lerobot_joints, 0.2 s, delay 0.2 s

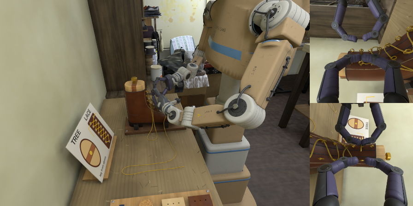R joints 4 21 -59 102 22 -9 20, 407 -19 209, 81 57 -14, 17 0 99, 12, tips 0 -14 130, 0 14 130. L joints 29 30 -72 79 3 28 43, 418 16 206, 39 -92 0, -8 -3 -100, 0, tips 0 8 131, 0 -7 132. Torso joints 667. Base. Camera 447 828 642, -4 -86 -51, -100 8 -5
{"right_j1.pos": 3.8, "right_j2.pos": 20.9, "right_j3.pos": -59.0, "right_j4.pos": 102.1, "right_j5.pos": 22.3, "right_j6.pos": -9.5, "right_j7.pos": 20.2, "right_grip.pos": 10, "right_thumb_x.pos": 0.0, "right_thumb_y.pos": -14.5, "right_thumb_z.pos": 129.9, "right_index_x.pos": 0.0, "right_index_y.pos": 14.3, "right_index_z.pos": 130.4, "left_j1.pos": 29.3, "left_j2.pos": 30.3, "left_j3.pos": -71.8, "left_j4.pos": 79.2, "left_j5.pos": 2.7, "left_j6.pos": 28.0, "left_j7.pos": 42.9, "left_grip.pos": 0, "left_thumb_x.pos": 0.0, "left_thumb_y.pos": 7.6, "left_thumb_z.pos": 130.6, "left_index_x.pos": 0.0, "left_index_y.pos": -6.6, "left_index_z.pos": 131.7, "t1.pos": 666.8, "forward.pos": 0.0, "left.pos": 0.0, "turn_left.pos": 0.0}

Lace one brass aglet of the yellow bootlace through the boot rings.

{"right_j1.pos": 9.0, "right_j2.pos": 13.0, "right_j3.pos": -61.4, "right_j4.pos": 88.1, "right_j5.pos": 23.6, "right_j6.pos": -0.3, "right_j7.pos": 18.3, "right_grip.pos": 10, "right_thumb_x.pos": 0.0, "right_thumb_y.pos": -15.0, "right_thumb_z.pos": 129.9, "right_index_x.pos": 0.0, "right_index_y.pos": 14.4, "right_index_z.pos": 130.3, "left_j1.pos": 30.5, "left_j2.pos": 33.2, "left_j3.pos": -70.3, "left_j4.pos": 75.9, "left_j5.pos": 2.5, "left_j6.pos": 31.8, "left_j7.pos": 43.4, "left_grip.pos": 0, "left_thumb_x.pos": 0.0, "left_thumb_y.pos": 2.0, "left_thumb_z.pos": 127.0, "left_index_x.pos": 0.0, "left_index_y.pos": 2.8, "left_index_z.pos": 126.0, "t1.pos": 667.6, "forward.pos": 0.0, "left.pos": 0.0, "turn_left.pos": 0.0}
